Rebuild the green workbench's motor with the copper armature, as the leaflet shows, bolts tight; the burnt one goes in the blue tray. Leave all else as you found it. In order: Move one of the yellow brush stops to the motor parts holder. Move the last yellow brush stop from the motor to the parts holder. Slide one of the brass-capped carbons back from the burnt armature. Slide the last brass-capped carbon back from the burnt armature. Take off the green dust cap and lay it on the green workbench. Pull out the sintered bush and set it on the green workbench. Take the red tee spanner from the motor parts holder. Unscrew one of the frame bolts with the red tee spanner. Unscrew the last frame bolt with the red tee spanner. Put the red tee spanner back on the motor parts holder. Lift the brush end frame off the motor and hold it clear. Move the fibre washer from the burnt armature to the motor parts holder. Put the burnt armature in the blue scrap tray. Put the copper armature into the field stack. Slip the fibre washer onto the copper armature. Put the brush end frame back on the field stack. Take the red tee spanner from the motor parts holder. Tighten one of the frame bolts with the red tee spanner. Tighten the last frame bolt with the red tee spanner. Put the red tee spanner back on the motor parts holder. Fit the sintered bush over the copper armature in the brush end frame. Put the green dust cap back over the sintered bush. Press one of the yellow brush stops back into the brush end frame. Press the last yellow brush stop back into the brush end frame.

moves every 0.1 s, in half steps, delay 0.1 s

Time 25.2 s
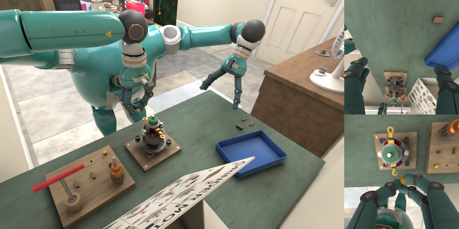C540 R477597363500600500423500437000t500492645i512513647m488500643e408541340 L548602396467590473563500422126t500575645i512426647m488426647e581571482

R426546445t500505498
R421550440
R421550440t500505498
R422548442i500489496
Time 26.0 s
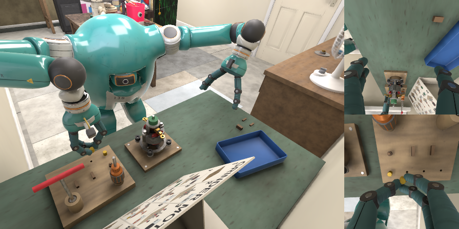C540 R446617340500600500422500437000t500491645i512512647m488502645e372554341 L548602396467590473563500422126t500575645i512426647m488426647e581571482

R492516493t500504498
hold
R500500500
hold
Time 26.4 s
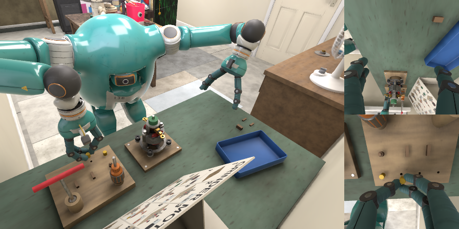C540 R444620339500600500422500437000t500490645i512512647m488502645e369556341 L548602396467590473563500422126t500575645i512426647m488426647e581571482

hold
R502510501502500501500e504496499
R504520499
R504520499502498501500
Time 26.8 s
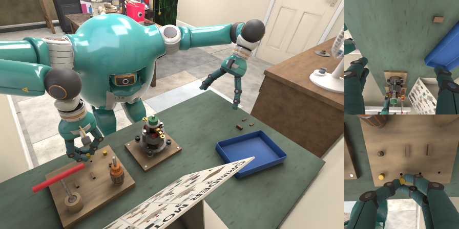C540 R444621339500600500422500437000t500490645i512512647m488502645e370555341 L548602396467590473563500422126t500575645i512426647m488426647e581571482

R502516501
R500510500
R500508500
hold
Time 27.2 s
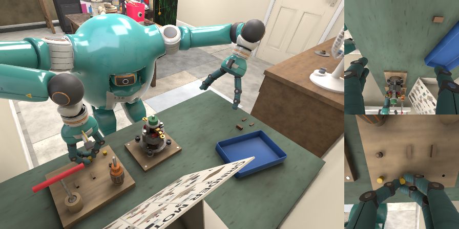C540 R445624339499600501423500436000t500490645i512512647m488502645e371556340 L548602396467590473563500422126t500575645i512426647m488426647e581571482

hold
hold
Rt500502499i500495498
Rt500501500i500499500
Rt500499500i500502500m500502500
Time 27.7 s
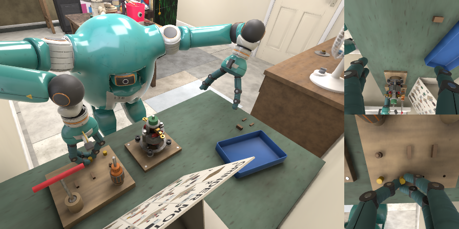C540 R445625339499600501423500436000t500490645i512512647m488502645e371556340 L548602396467590473563500422126t500575645i512426647m488426647e581571482

Rt500497500i500503500m500503500
Rt500496499i500504499m500505500
Rt500492500i500507500m500512501
Rt500493500i500505500m500513501
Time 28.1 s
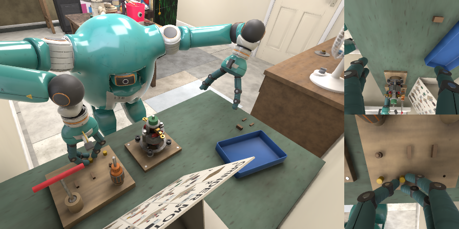C540 R445625339499600501423500436007t500487645i512516647m488506645e371556340 L548602396467590473563500422126t500575645i512426647m488426647e581571482

Ri500503500m500511501
Rm500506501
Rt500499500m500503501
R500492500
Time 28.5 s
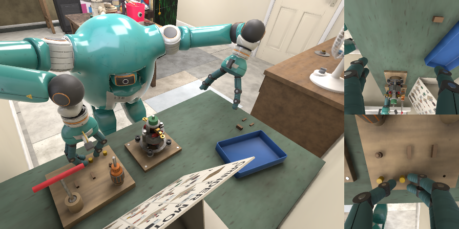C540 R445625339499600501423500436021t500481645i512519647m488518646e371556340 L548602396467590473563500422126t500575645i512426647m488426647e581571482

R500474500
R505462504500492500500
R512462508500476500500
R526464517500450500500
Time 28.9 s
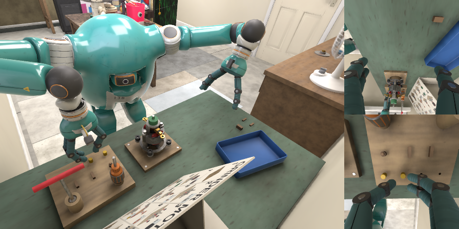C540 R446619340500600501426500433021t500480645i512519647m488518646e371555341 L548602396467590473563500422126t500575645i512426647m488426647e581571482

R538464524500424500500e537486489
R547462531500406500500e548480489
R552460534500398500500e553482488
R554458535499394497500e556486489
